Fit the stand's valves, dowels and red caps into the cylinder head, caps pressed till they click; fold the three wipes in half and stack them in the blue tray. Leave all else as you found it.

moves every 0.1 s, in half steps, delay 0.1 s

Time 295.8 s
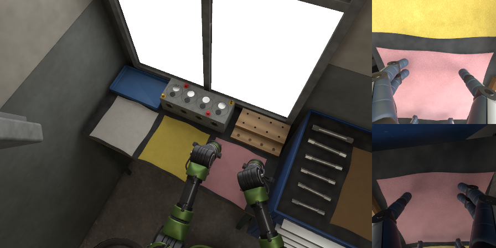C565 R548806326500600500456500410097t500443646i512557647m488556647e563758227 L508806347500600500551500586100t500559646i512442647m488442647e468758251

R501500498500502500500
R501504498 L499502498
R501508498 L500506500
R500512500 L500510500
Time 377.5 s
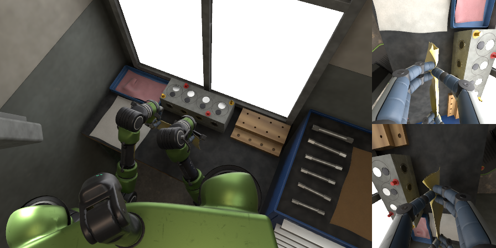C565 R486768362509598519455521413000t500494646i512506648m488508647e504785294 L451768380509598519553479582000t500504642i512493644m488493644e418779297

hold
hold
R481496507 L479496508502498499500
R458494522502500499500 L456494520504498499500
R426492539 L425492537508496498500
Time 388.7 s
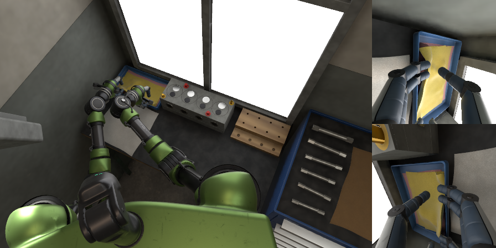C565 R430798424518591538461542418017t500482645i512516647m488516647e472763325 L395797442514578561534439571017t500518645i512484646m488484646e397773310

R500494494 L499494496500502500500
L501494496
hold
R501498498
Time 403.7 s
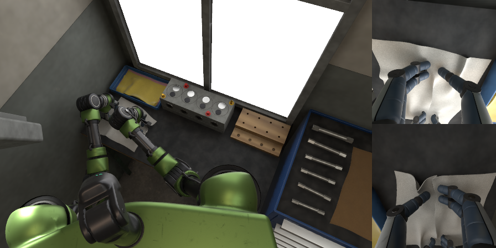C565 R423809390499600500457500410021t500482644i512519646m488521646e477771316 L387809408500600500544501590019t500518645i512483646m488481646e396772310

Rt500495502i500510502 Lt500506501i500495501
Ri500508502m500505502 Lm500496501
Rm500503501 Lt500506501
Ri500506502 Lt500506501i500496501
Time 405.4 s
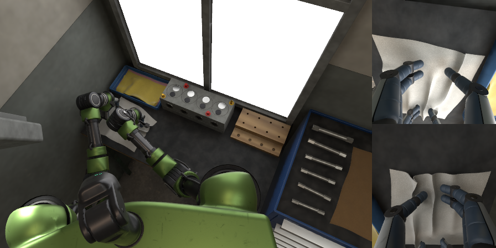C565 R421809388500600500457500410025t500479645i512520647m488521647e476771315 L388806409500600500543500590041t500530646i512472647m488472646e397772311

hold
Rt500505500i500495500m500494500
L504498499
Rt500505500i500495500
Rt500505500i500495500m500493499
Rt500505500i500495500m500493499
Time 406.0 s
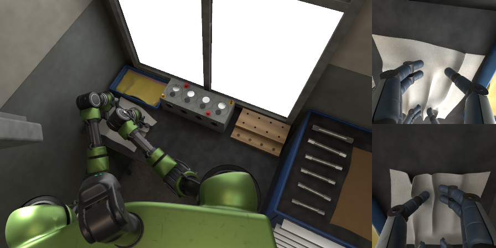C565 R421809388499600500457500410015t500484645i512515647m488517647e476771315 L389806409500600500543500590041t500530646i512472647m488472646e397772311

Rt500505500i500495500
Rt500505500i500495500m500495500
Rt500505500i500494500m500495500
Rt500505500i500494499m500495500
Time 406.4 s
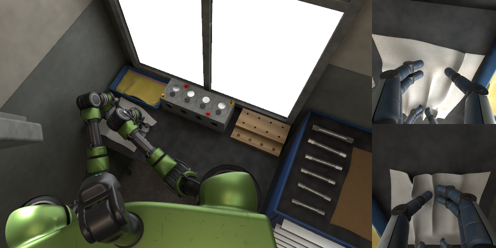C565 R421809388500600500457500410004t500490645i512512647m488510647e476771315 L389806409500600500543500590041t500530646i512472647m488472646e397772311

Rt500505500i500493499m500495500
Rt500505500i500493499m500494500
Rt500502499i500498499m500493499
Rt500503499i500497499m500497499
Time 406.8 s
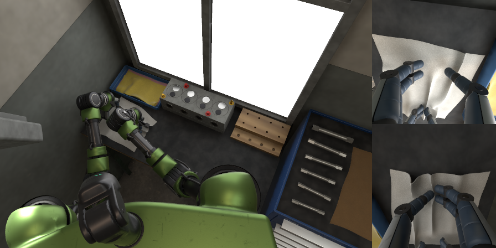C565 R421809388500600500457500410000t500492647i512509648m488508648e476771315 L389806409500600500543500590041t500530646i512472647m488472646e397772311

Rt500507497i500494498m500494497
Rt500511496i500492497m500491496
Rt500512495i500491496m500490496
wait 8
R501500498 L507502496500504500500t500499500
R501498498502502501500 L513504494500508500500t500494499i500505499m500504500
R501496498503502503500 L517506493500510500500t500496500i500504500m500503500
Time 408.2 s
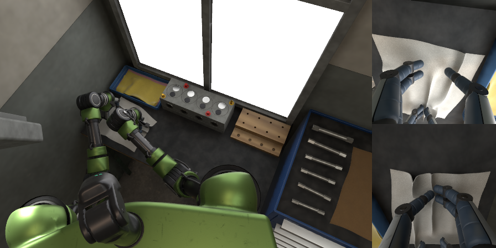C565 R421809388499600500457500410000t500492647i512508647m488508648e476771315 L389806409500600500544500590040t500529646i512472647m488472646e397772310

R502496499503502505500 L517506493500510500500t500494498i500505499m500505499
R502494499 L513506494t500488497i500510498m500510498
R502496499501500504500 L510508497500504500500t500501500i500500501m500501500
R501496498 L504508499i500498501m500498501
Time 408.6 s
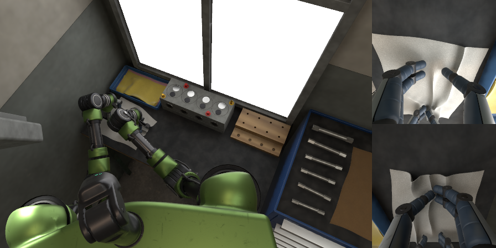C565 R421808389497600502456500410000t500494646i512507647m488507648e477772314 L391807408500600500549500587023t500519643i512480645m488479645e398773310

R501498498501500504500 L502508499
L501504498t500503501i500498500
hold
hold
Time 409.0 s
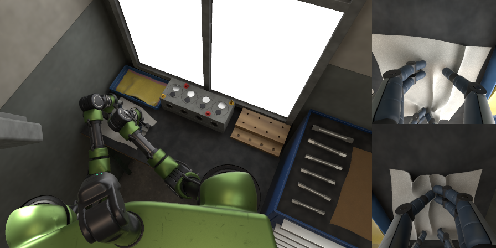C565 R421808388495600502456500410000t500494646i512507647m488507648e478772314 L391809408500600500549500587033t500526645i512476647m488476646e398773310

hold
L501502498
hold
L501504498
Li500499500
hold
R502498499
Lm500499500
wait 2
L501504498i500499501
Lt500495500i500504500m500504500
hold
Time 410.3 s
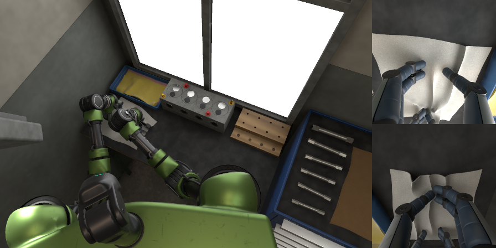C565 R421808388495600502456500410000t500494646i512507647m488507648e478772314 L392809408500600500549500587032t500525645i512476646m488476646e398773309

Li500505500m500504500
L501504498t500500499i500505500m500504500
Li500505500m500504500
Lt500501500i500505500m500504500
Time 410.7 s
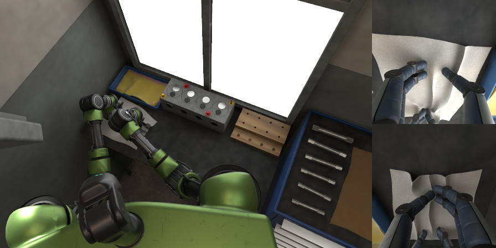C565 R421808388495600502456500410000t500494646i512507647m488507648e478772314 L391809408500600500549500587027t500524645i512479647m488481646e398773309

L502504499500502500500i500505500m500504500
Li500501500m500504500
Lm500504500
L502502499m500504500
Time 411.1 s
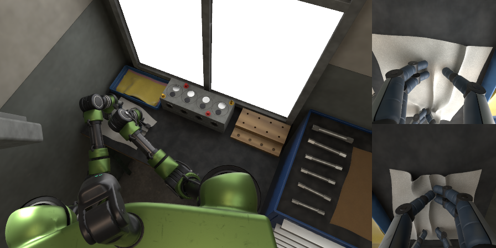C565 R421808388495600502456500410000t500494646i512507647m488507648e478772314 L391809408500600500550500587025t500525645i512479647m488485647e398773310

L502502499i500501500m500505500
hold
Lt500499500m500501500
Lt500495499i500503499m500504499
Lt500492498i500506499m500506498
Lt500492497i500507498m500508497
Lt500494498
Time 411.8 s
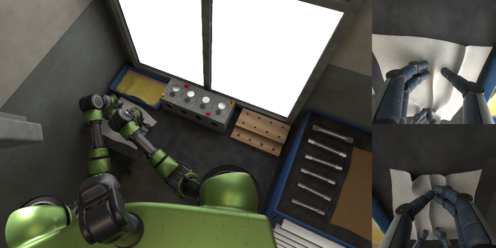C565 R421808388495600502456500410000t500494646i512507647m488507648e478772314 L391809408500600500550500587017t500519644i512484646m488487646e398773310

Lt500496499i500504499m500506498
L504500499
L504502499m500503500
Lt500499500i500503500
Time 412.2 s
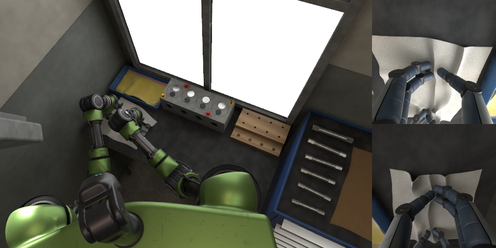C565 R421808388495600502456500410000t500494646i512507647m488507648e478772314 L392809408500600500550500587007t500514643i512487645m488494644e398773310

L501502498t500499500m500502500
Lt500498500m500502500
L502504499i500503500
Lt500498500i500503500m500502500
hold
Li500504499m500502499
Lt500498500m500503499
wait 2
Li500504499
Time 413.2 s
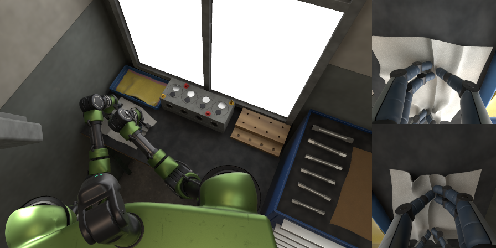C565 R421808388495600502456500410000t500494646i512507647m488507648e478772314 L391809408500600500550500587002t500512643i512489645m488496645e398773310

Lt500498499i500503500
Lm500504499
Li500502500
Rt500514493i500489496m500488495 Lt500494498i500505499m500507498
Rt500516491i500487494m500486493 Lt500492497i500507498m500509497
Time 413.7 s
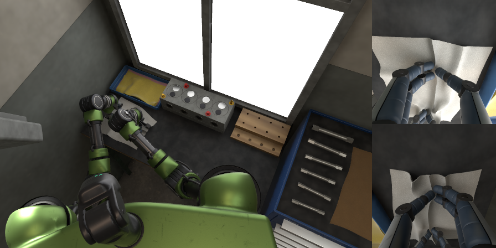C565 R421808388495600502456500410000t500494646i512507647m488506648e478772314 L391809408500600500550500587000t500511643i512492645m488496645e398773310

R502498499502498499500 L502502499t500492497
Lt500492497i500506498m500510497
L502500499
L502498499
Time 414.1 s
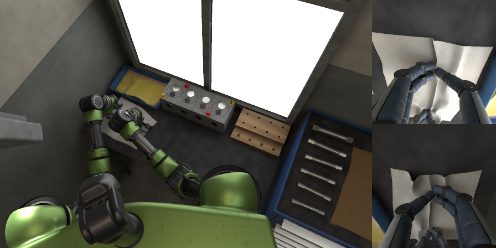C565 R421808388496600503457501410000t500494646i512506647m488506647e478772314 L391809408500600500550500587000t500510643i512494644m488497645e398773310

R502496499 L502494499t500491496i500506497m500510496
R502488499 L502488499502498499500
R502480499502500499500 L501478498504498499500m500510496
R504472499 L501468496505500497500
R504464499503500497500 L501458496507500496500
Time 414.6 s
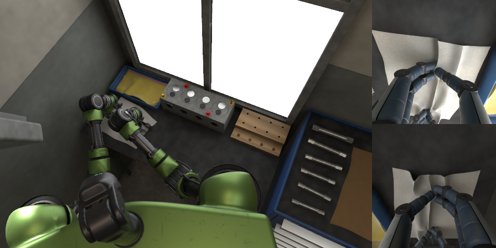C565 R421806389496600503457501410000t500494646i512506647m488506647e477772314 L392807408501600501549499587000t500510643i512495644m488497646e398773309

R504454501505500497500 L501450498511500495500i500506498
R503444503507500496500 L499444498515498494500
R503438505509500495500 L499438498516498491500
R503432505511500493500 L499432498518498491500t500490496
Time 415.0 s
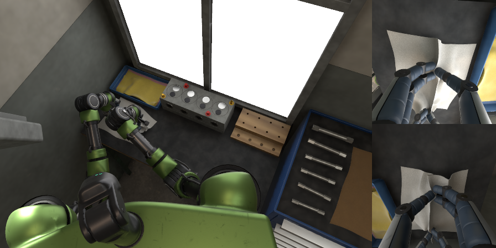C565 R422798389498600506457505410000t500494646i512506647m488506647e476771315 L391799408504600508549491587000t500510643i512495644m488498646e397774308

R505428505511500493500 L501426498520498490500
R505422505511500493500 L501424498520498490500
R506418507511500493500 L501420498520498490500m500510495
R506416507511500493500 L500418500518496491500
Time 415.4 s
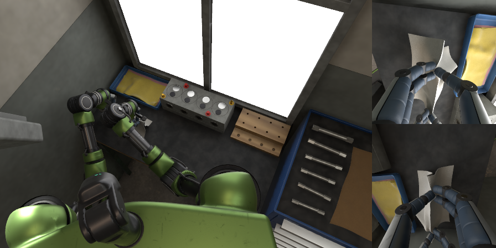C565 R422785391502599513457512410000t500494646i512506646m488506647e472768316 L391786408510598520547478586000t500510643i512495645m488497646e395775306

R506414507511500493500 L502414499520496490500
R503426505509500495500 L502428499516498491500
R503454503 L502454499
hold
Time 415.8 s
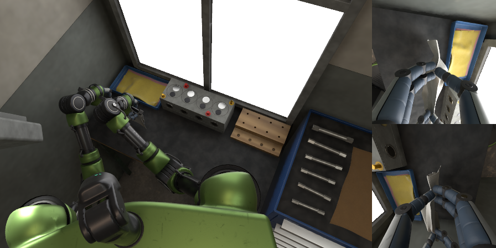C565 R423772392505598519458519411000t500494646i512506646m488506647e469765318 L392773408515594530544466583000t500509643i512495645m488497646e394774307

R504496499t500516492 L502496499i500507497
hold
hold
hold
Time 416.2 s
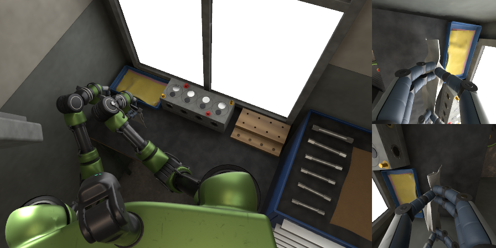C565 R423771392505598519458519411000t500494646i512506647m488506647e469765318 L391772408515594531544466583000t500510643i512495645m488497646e394774307

hold
hold
hold
hold
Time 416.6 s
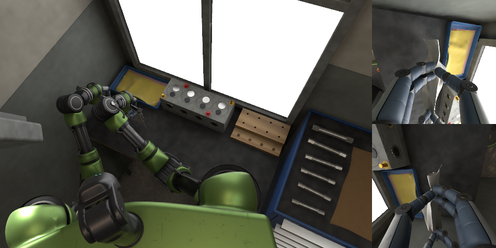C565 R423771392505598519458519411000t500494646i512506647m488506647e469765318 L391772408515594531544466583000t500510643i512495645m488497646e394774307

hold
hold
hold
hold
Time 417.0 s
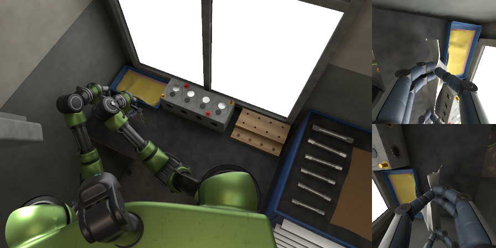C565 R423771392505598519458519411000t500494646i512506647m488506647e469765318 L391772408515594531544466583000t500510643i512495645m488497646e394774307

hold
hold
hold
hold
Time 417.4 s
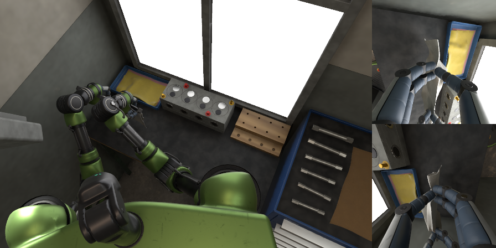C565 R423771392505598519458519411000t500494646i512506647m488506647e469765318 L391772408515594531544466583000t500510643i512495645m488497646e394774307

hold
hold
hold
L501498498501498502500
L500496500501498504500t500493497i500504498m500509496
